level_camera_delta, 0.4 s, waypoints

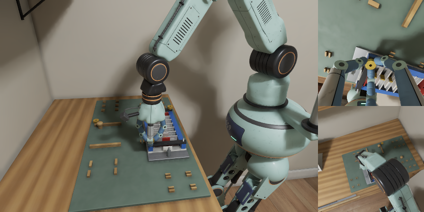R -20 427 568, -2 100 3, 1 -3 100, 19, tips 0 -18 146, 15 8 146, -15 9 146. Base. Camera 1353, 1 47 88, 100 -2 0

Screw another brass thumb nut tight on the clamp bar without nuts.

R500500501498595503503t500498500i502501500m498501500
